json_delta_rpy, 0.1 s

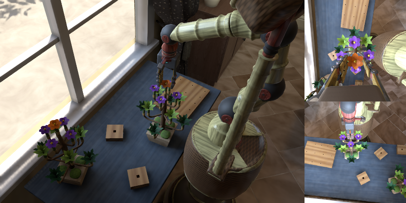R 371 11 461, 0 1 -100, -98 -18 0, 50. Base. Camera -83 839 1390, 36 -56 -75, -82 -56 3

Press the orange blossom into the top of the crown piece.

{"arm": {"position": {"x": -0.5, "y": 0.0, "z": 0.2}, "grip": 0.50}}
